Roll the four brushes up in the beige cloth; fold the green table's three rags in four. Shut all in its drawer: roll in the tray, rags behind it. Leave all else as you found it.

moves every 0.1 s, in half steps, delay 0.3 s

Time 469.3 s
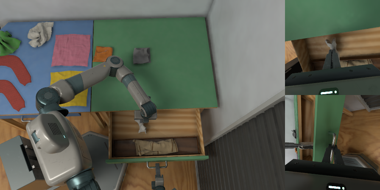C570 R523908278497562579503579439012e472852159 L500888343485599499599515504003e457827409

L554536502500500507500
L556536503501500506500
L556534503501500503500
L556534503
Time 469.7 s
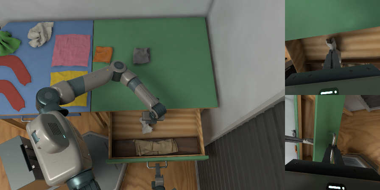C570 R523908278497562579503579439012e472852159 L510895343477597499597523504003e462829401

L557532501
L556532503501500496500
L556530503502500494500
L554530502501500491500
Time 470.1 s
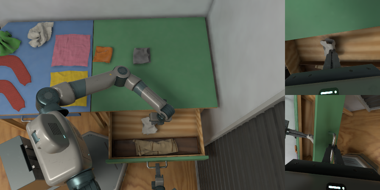C570 R523908278497562579503579439012e472852159 L520901344475597499597525504003e467829394

L554528502501500491500
L554524502501500491500
L554520502501500491500
L553518503499500490500
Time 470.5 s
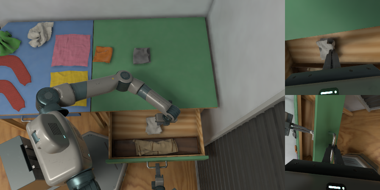C570 R523908278497562579503579439012e472852159 L529907344478598499598522504003e470830387

L551516502500500488500e519490467
L548514503500500488500
L548512503500500488500
L547514502499500490500
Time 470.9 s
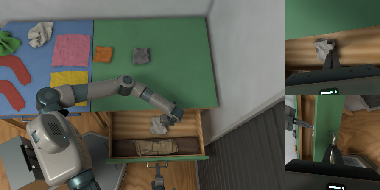C570 R523908278497562579503579439012e472852159 L537910344482598499598518504003e473829380

L547514502500500488500
L547512502502500487500
L546512503502500487500
L544510502502500487500
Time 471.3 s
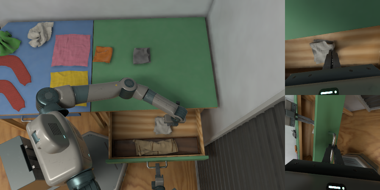C570 R523908278497562579503579439012e472852159 L547912344488599499599512504004e476828375

L541508503502500487500
L529506502500500488500
L515506503
hold
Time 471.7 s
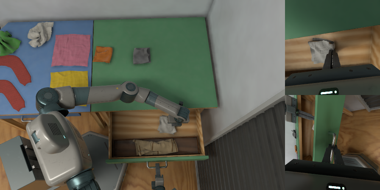C570 R523908278497562579503579439012e472852159 L554913345495600500600505504004e478827369

hold
hold
L500504500499500497510
L504502501499500497513
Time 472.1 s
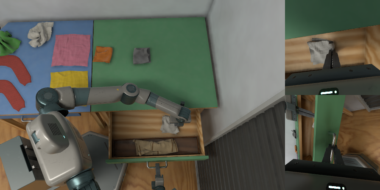C570 R523908278497562579503579439012e472852159 L557913345498600500600502504004e478827369

L506498502
L507494500499500497508
L507494500
L510494499499500497508
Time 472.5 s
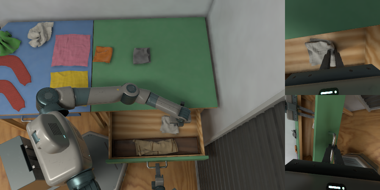C570 R523908278497561579503579439012e472852159 L558914345499600500600501504025e478827368

L512496500
L512496500501500498507
L509496501
L506494502
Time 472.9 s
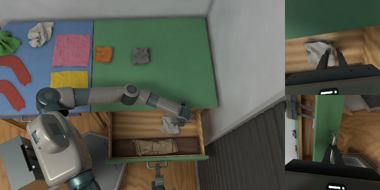C570 R523908278497561579503579439012e472852159 L559914345500600500600500504033e479826367

L504490501
L502482501500500500505
L499472502
L497462501
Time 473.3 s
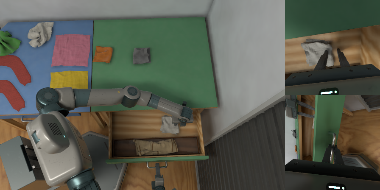C570 R523908278497561579503579439012e472852159 L561913345500600500600500504040e480825364

L493452500
L490444501499500497500
L482432502e490476560
L476422504499500494500e488472573
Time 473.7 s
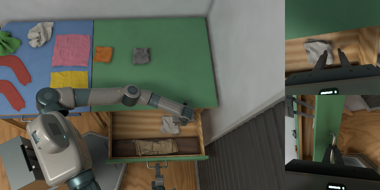C570 R523908278497561579503579439012e472852159 L561907345500600500600500504045e480823366

L467412503500500493500
L465412503500500493500
L472432503
hold
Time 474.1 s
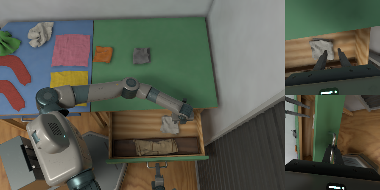C570 R523908278497561579503579439012e472852159 L558896345503600500600497504045e478819379

L493486500
hold
hold
hold
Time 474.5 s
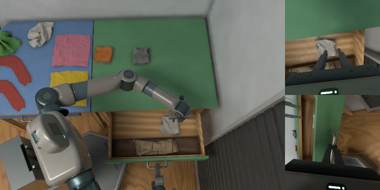C570 R523908278497561579503579439012e472852159 L555888346505600500600495504045e476817385

L482460510
L467424521
L455402535501500503500e483454558
L450410544e480456561
L451428554499500504500e475464560
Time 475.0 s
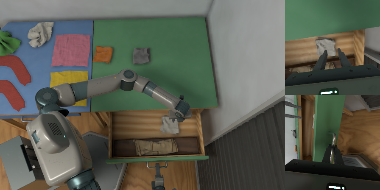C570 R523908278497561579503579439012e472852159 L554885346505600500600495504045e475815388

L450444563499500504500e469474563
L449456579499500504500
L448462590499502504500
L447468599499502504500
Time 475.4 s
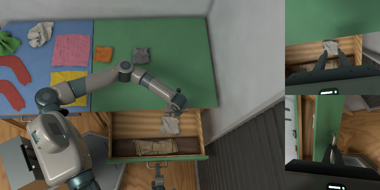C570 R523908278497561579503579439012e472852159 L547871354504600500600496504045e471808400

L446472605499502504500
L445480607
L444484609e438486569
L440490607
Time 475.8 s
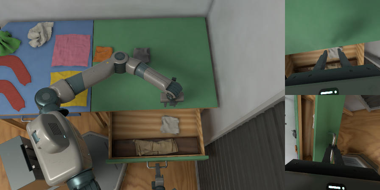C570 R523908278497561579503579439012e472852159 L538865368502600500600498504045e462806412

L437494607501502503500
L434498605
L430498607
L427498608500502500500
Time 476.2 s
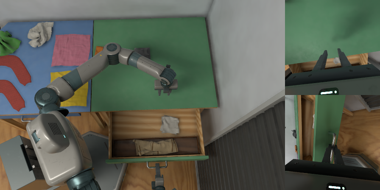C570 R523908278497561579503579439012e472852159 L528863388501600500600499503045e451805424

L426498610500504500500
L427500608e417492551
L427500608e415490547
L429498606500502500500e418488542
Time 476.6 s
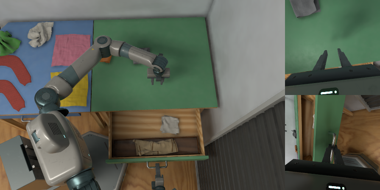C570 R523908278497561579503579439012e472852159 L518863404500600500600500502045e436805434

L430498605
L432498601
L437500597
L440502592
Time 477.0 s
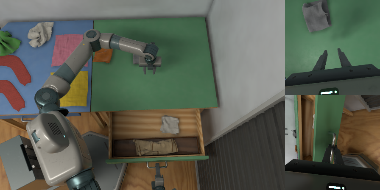C570 R523908278497561579503579439012e472852159 L506863422500600500600500500045e422803442

L445508588
L447514585501500498500
L451522583502500497500
L453530577501502496500e447502511
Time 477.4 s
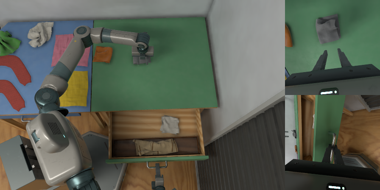C570 R523908278497561579503579439012e472852159 L495863440500600499600500500045e410803446

L456532572501500496500
L469522551501500496500
hold
hold
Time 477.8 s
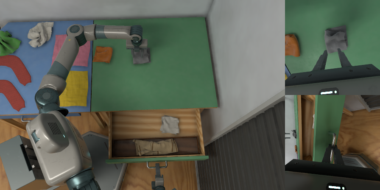C570 R523908278497561579503579439012e472852159 L487868454502600499600498499045e401803448

hold
hold
hold
hold
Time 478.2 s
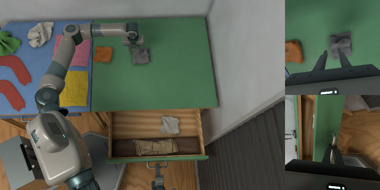C570 R523908278497562579503579439012e472852159 L485870457504600500600496500045e398803449

L499498497
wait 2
L499524502
L498548503500498500500
L497562505
L498556503500496500500
L497544501
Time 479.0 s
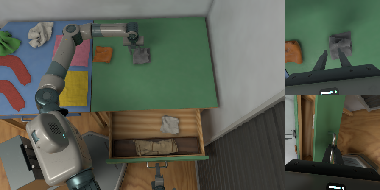C570 R523908278497562579503579439012e472852159 L485874458503600500600497500045e398805448

L498532499
L498522499
L498514499500500500496
L500508500
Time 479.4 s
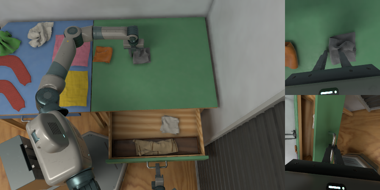C570 R523908278497562579503579439012e472852159 L485882458503600500600497502045e398809448

L503506499502500501493
L503506499502500501494
L503506499502500501493
L506506499
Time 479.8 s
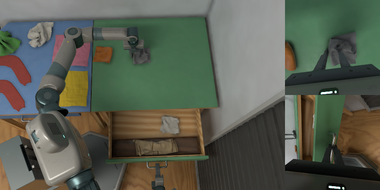C570 R523908278497562579503579438012e472852160 L486883458504600500600496502035e399809447

L506506499499500502493
L506506499
L504506501500500500493
L506506499
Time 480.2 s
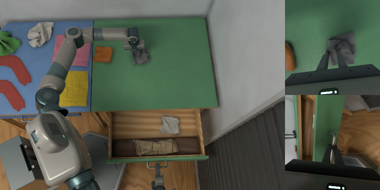C570 R523908278497562579503579439012e472852160 L487883458504600500600496502022e400809447

L506506499500500500495
L506506499
L506506499500502500497
L507506500501502498500
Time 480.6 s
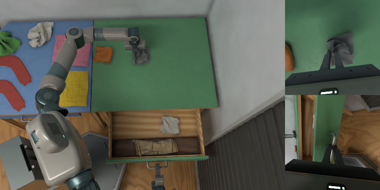C570 R523908278497562579503579439012e472852160 L488882458505600500600495502010e400810447

L506506499501500498497
L508506498499500497500
hold
L506506499
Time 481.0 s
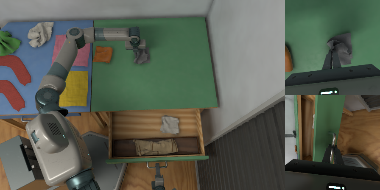C570 R523908278497562579503579439012e472852160 L489882458506600500600494501002e401810447

hold
hold
hold
hold
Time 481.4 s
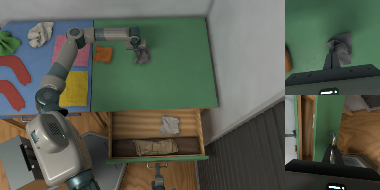C570 R523908278497562579503579439012e472852160 L490882458507600500600493501002e402810447

L496496499
L491486499
L488476497501500503500
L485464497
L483456496501500503500
L479452499499500504500e491474506
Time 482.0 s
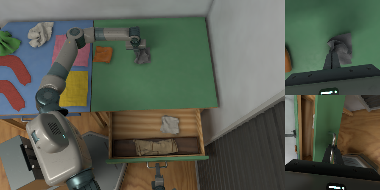C570 R523908278497562579503579439012e472852159 L489881458506600500600494501002e401809447

L476450496499500504500
L473446497499500504500
L474444495499500504500
L479442496499500504500
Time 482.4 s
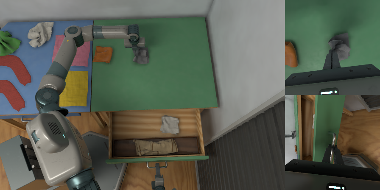C570 R523908278497562579503579439012e472852159 L487874458504600500600496501002e399806448

L484442495499500504500
L488442490499500504500
L492442483
L494444477501500503500
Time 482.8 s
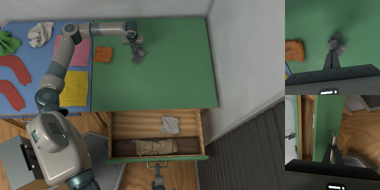C570 R523908278497562579503579438012e472852159 L483865457502600500600498501002e397802449

L495448471501500503500
L498454466
L506466458
L512472453
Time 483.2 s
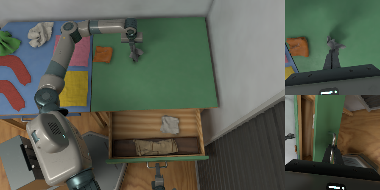C570 R523908278497562579503579438012e472852159 L482856454501600500600499501002e397798449

L520478444500498500500e527490496
L528482435
L539488425
L543492423499498502500
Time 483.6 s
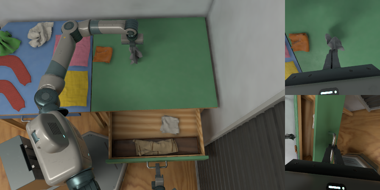C570 R523908278497562579503579438012e472852159 L484851447500600500600500501002e400797449

L533494442
hold
L503496488
hold
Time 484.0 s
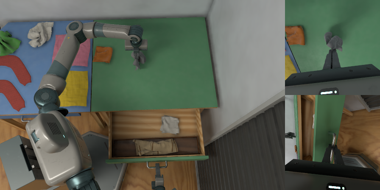C570 R523908278497562579503579438012e472852160 L491849435499600500600501503002e408797447

hold
hold
hold
hold
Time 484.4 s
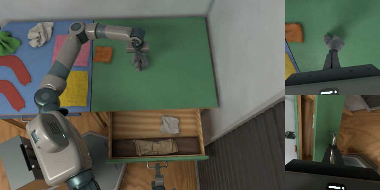C570 R523908278497562579503579438012e472852160 L491849434499600500600501503002e409797447

hold
hold
hold
hold
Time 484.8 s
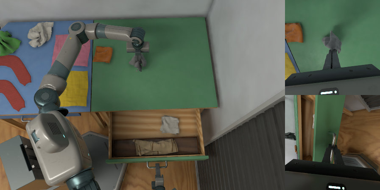C570 R523908278497562579503579438012e472852159 L491849434499600500600501503002e409797447

hold
hold
hold
hold
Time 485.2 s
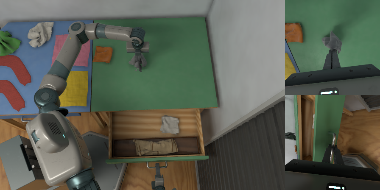C570 R523908278497562579503579439012e472852160 L491849434499600500600501503002e409797447

L502498494
L511492469
L523486439
L532480414
L535478406500502500500e560492482
L537480402e565492478
L536482404e562478478
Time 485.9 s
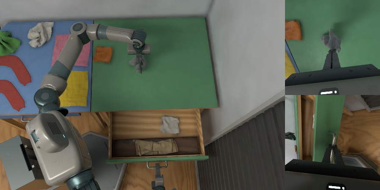C570 R523908278497562579503579438012e472852160 L495847424499600500600501503002e414797446

L536486404e560472477
L536490404498502499500e562474474
L538494405
L538496405
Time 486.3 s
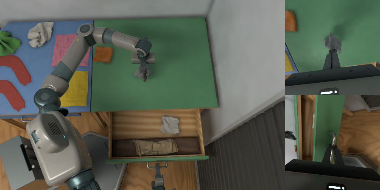C570 R523908278497562579503579438012e472852159 L501845410499600500600500502002e424794442

L541498405499502497500
L543498404
L544498402501502496500
L543498404499500494500
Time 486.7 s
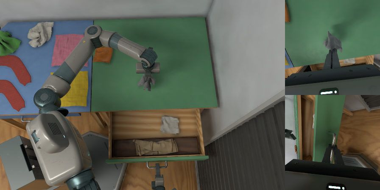C570 R523908278497562579503579438012e472852159 L507844395500600500600500501002e435792437

L541498405500500493500
L535498406500502493500
L528498409500502493500e552498457
L520500410500502493500
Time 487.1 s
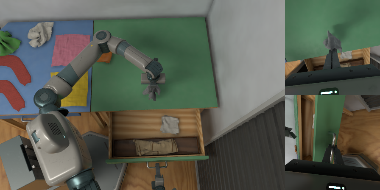C570 R523908278497562579503579438012e472852159 L515844378502600500600498501002e447792429

L513506413499502490500
L507516412500502488500
L503530411500502486500
L502542413499502483500
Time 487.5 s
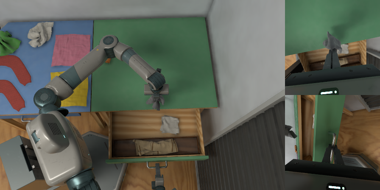C570 R523908278497562579503579439012e472852159 L519844363507600501600493499002e455792422

L500550426499502483500
L498552441499502483500
L496552462499502483500
L496552476501502484500e495550497
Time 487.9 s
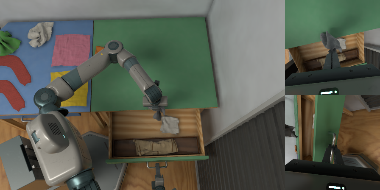C570 R523908278497562579503579439012e472852160 L520852348516599501599484498002e460797416

L496552488500502486500e488554500
L495552492502502487500e487550501
L494552494502502487500e486542503
L494552494502502487500
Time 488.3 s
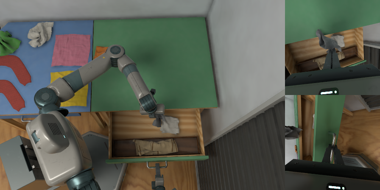C570 R523908278497561579503579439012e472852159 L520861343525597501597475497002e460805415

L493550496500502488500
L492548497500500488500
L488544500500500488500
L486542500500500488500
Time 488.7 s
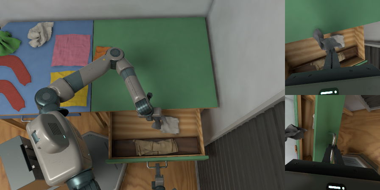C570 R523908278497561579503579439012e472852159 L520870343532595501595468496002e458812416

L481538500499500490500
L475536498499500490500
L469536499500500493500
L465532499502500494500
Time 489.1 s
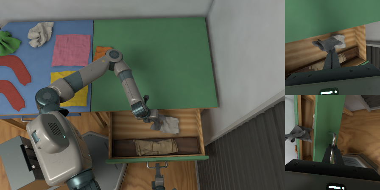C570 R523908278497561579503579439012e472852159 L517877342538593501593463496002e454818417

L461530498
L453528498
L445526500
L440524501e465538510
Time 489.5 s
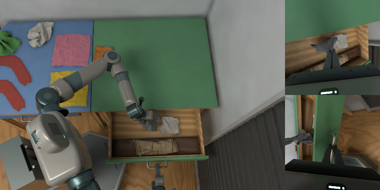C570 R523908278497561579503579439012e472852159 L513882342540591502591460495002e450824418

L436522499e458550509
L433522497e455560504
L435522498499500502500e457552503
L436520499499500504500
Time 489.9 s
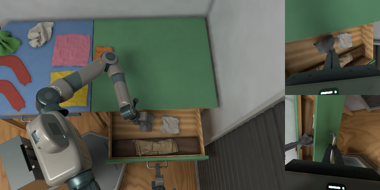C570 R523908278497561579503579439012e472852159 L503886342541591502591460495002e445830419

L438520500500500507500
L438520500500500512500
L438520500500500514500
L441518500500500514500
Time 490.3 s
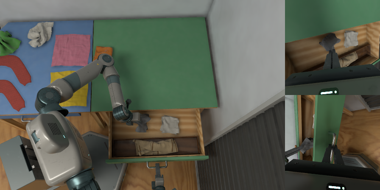C570 R523908278497561579503579439012e472852159 L493890342539592502592461495002e439837420

L458512499500500512500
hold
hold
hold
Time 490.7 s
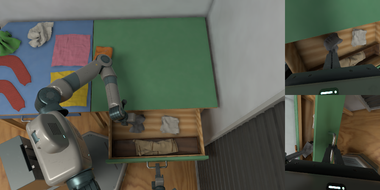C570 R523908278497561579503579439012e472852159 L483893342531595501595469496002e436840420

hold
hold
hold
L497500501
L496500502
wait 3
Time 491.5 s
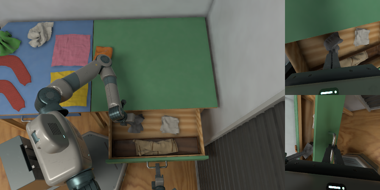C570 R523908278497561579503579439012e472852159 L483894342530595501595470496002e436840420

L482498498501500503500e501496503
L468500498500500507500e499498502
L457500496501500510500e499500502
L454502497500500512500e496502502
L453504496498500513500
